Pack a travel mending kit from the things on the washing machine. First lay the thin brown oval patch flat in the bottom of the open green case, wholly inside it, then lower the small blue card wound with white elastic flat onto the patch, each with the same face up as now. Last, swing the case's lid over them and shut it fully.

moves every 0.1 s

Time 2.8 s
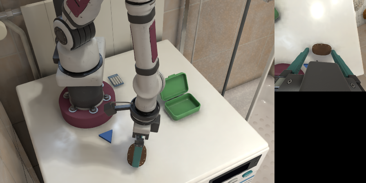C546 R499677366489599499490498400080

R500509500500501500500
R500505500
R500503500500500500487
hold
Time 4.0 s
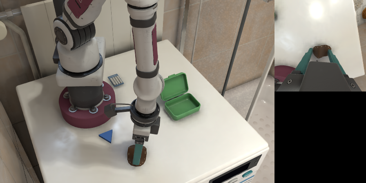C546 R499678366489599498490497401053

hold
R499503501501500500460
R499503501501500500460
R499503502501500501460
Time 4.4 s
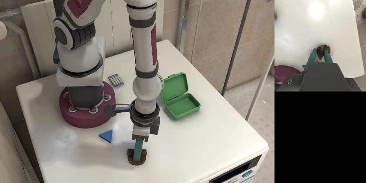C546 R499678365490599498489497401018

hold
R500504502501499500500
hold
hold
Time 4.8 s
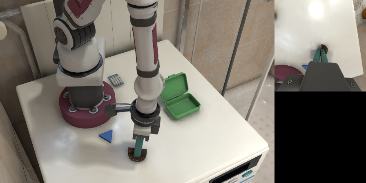C546 R499678365489599497490496401004

hold
R500493503
R501480504501501499500
R504466506500504500500
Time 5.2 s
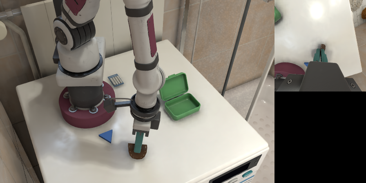C546 R499672366490599498489497401004

R508459510499508501500
R516464520497515501500
R524475529496522501500
R529487535496526502500
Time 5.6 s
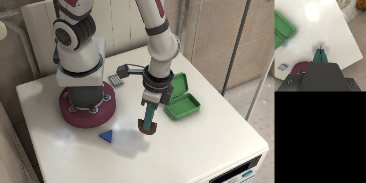C546 R507659376487599495465490407004

R532495538495529502500
R532499540495530503500
R532500540496530503500
R531502539497530503500
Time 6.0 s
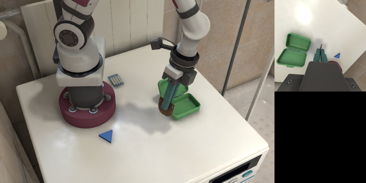C546 R520658392479597493431480431003

R529504537497528504500
R522508529498521503500
R514511519499514501500
R507508509500507500500
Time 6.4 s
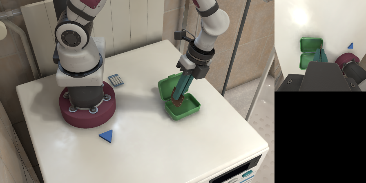C546 R528662403473596496416475453003

hold
hold
hold
R499516499
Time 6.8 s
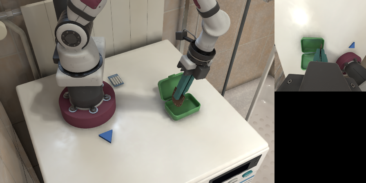C546 R528662403474596497415475453003

R499529498501500500500
R505525502502500496500
R513513507504500491500
R515508508506500490500
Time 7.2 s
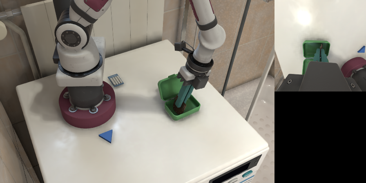C546 R531672404480598501414483452003

R514509507506500489500
R509511505506500489500
R504511502505500491540
R501506500503500494540
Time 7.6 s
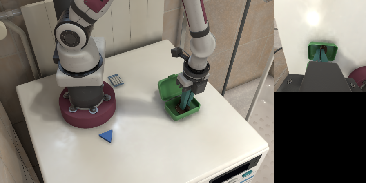C546 R535676406494599509413499452008

R500502500501500498540
R500500500500500500540
hold
hold
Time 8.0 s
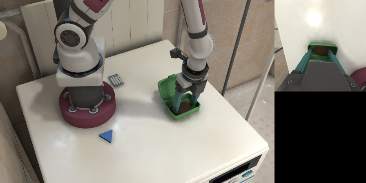C546 R535676406495599509413500452055

hold
hold
R500486500
R499471500
R498457501500499500500
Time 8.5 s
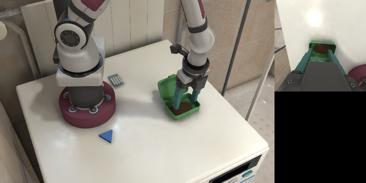C546 R534670406495599509413500451055

R495450504501496501500
R484452510503488502500
R473461517505479504500
R464477522506472506500
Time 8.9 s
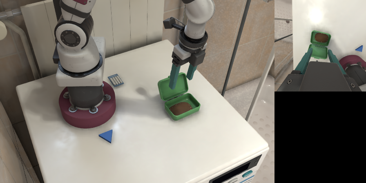C546 R528651410491599511422500437055

R459491525506467508515
R457498526506466509500
R456500525505466509500
R456499524504466510500
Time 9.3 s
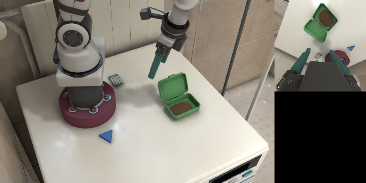C546 R511649420476596510460499408070

R456499524504466511500
R457499523503466511500
R457500523501466510500
R457504522500466510500
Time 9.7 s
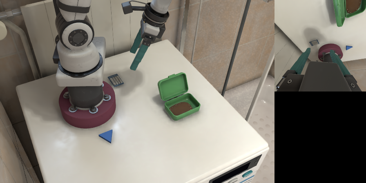C546 R493648430461592495509499400070

R460512520499468510500
R470528515499476508500
R480541510500484506500
R489540505500492503500
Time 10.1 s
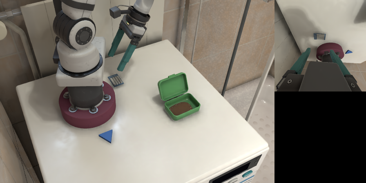C546 R480659436456587477545499411070

R496532502
R499518500
R500506500
hold
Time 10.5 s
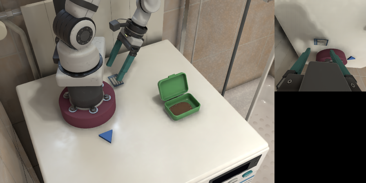C546 R478668437456586476547499412070

hold
R501510500501500500500
R501521500
R501522500
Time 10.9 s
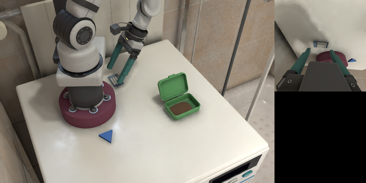C546 R479672437455586477547500412070

R500516500
R500509500
hold
hold
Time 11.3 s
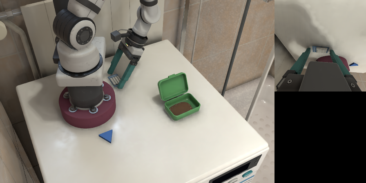C546 R479677437456587477547500412070

R500500500500500500497
hold
R500500500500500500497
hold
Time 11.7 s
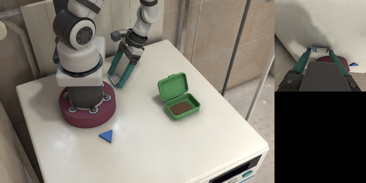C546 R479677437456587477547500412065

R500500500500500500497
hold
R500500500500500500497
hold
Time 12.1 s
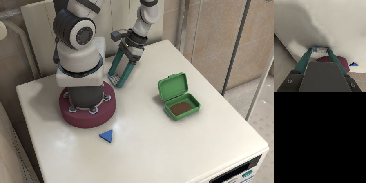C546 R479677437456587477547500412059

R500500500500500500497
hold
R500500500500500500497
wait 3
R500486500
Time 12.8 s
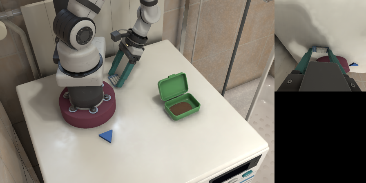C546 R479677437456587477547500412056

R500471500
R501458499
R503450498500503500500
R511449493499510500500
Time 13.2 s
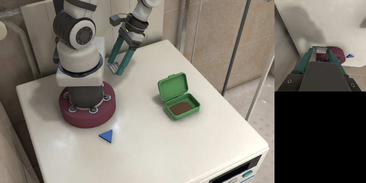C546 R480660436456587478545501411056

R519456487499518501500
R529472482499526501500
R535489479499531501500
R539497477499534501500
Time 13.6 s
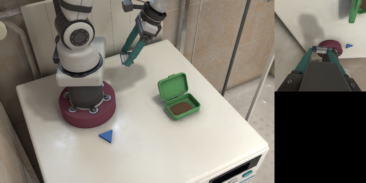C546 R489648431451587492518501402056

R540500476499534501500
R540501476499534500500
R541501476498534499500
R542500476498535500500
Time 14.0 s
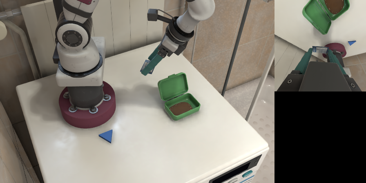C546 R508648420453586520462501407056

R543501476499535500500
R543505476499534499500
R541511476499533499500
R533526481499527499500
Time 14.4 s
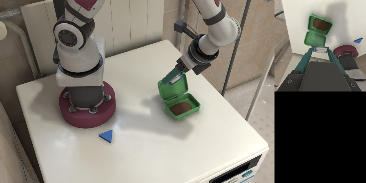C546 R526650410468586540423500437056

R524539487499519499500
R513539492499510499500
R505532496
R502518499499501499500
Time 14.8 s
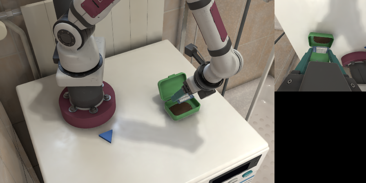C546 R532665406475586544413500451056

R501506500
hold
hold
R500508500
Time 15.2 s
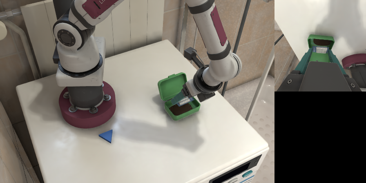C546 R532666406476586544413500451056

R499515500500501500500
R499516500
R500513500
R500512500
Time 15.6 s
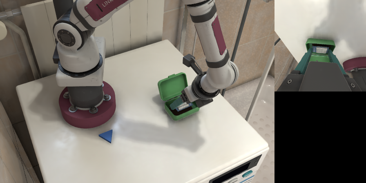C546 R532673406476586544412500452056

R500511500500500499507
hold
R500502500
hold
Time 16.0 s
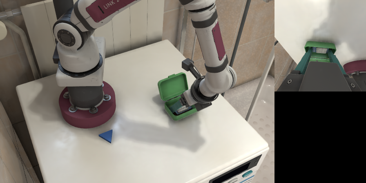C546 R532676406476586544412500452056

hold
hold
hold
hold
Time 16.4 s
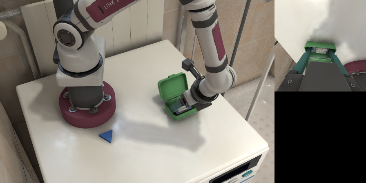C546 R532676406476587544412500452063

R500487500499499500500
R500474501498495500500
R499470503495482497500
R499472505493469494500
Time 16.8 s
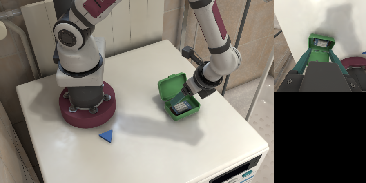C546 R532666407473590535422501437063

R499474506492463492500
R500477508492462491500
R502481510493461489500
R503486513495462488489
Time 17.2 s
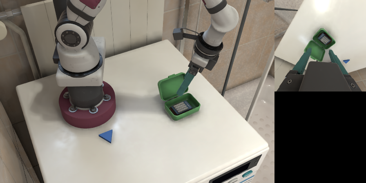C546 R532657410473596511461500408063

R503490516498462488500
R503494518499462488500
R504497519501463488500
R504499521503464489500
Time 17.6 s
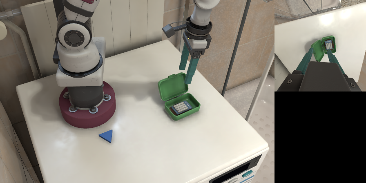C546 R534654419492600498524500403052

R503501518503471491500
R502501513503480494500
R501501507502489497500
hold
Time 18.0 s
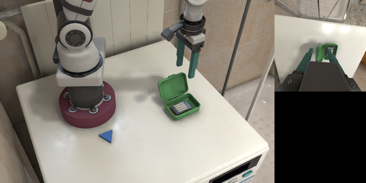C546 R535655424500600500548500412052

hold
hold
R500513500
R501527501
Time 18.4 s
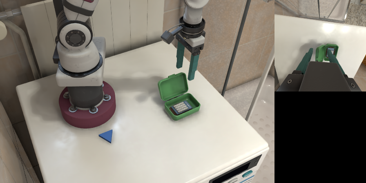C546 R535657424500600500548500412052

R500532501
R500529500501500500486
R500517498506500503500
R501504498511500505500
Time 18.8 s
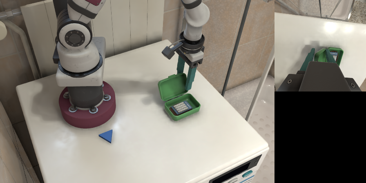C546 R535668423496600506548507412038

R501498498513500507500
R502497497514500507490
R503496495515501507500
R504498493515500508490
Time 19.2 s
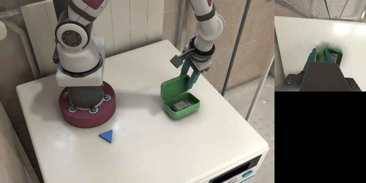C546 R536666422486596526545530416023

R505498490514500508492
R506497489513500507494
R506498490511500505500
R505500492507500503529
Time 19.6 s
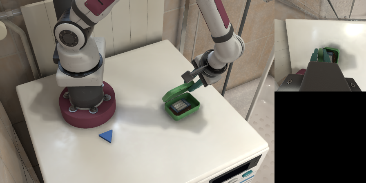C546 R538665418478588541542547423017

R503500495503500502500
R501500497501500501500
hold
hold
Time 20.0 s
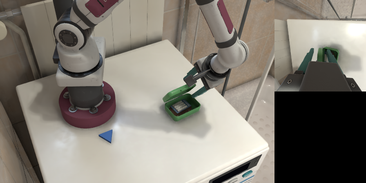C546 R539665416476586544541550424046

hold
hold
hold
R498490491493498496500
R496482482487496493500
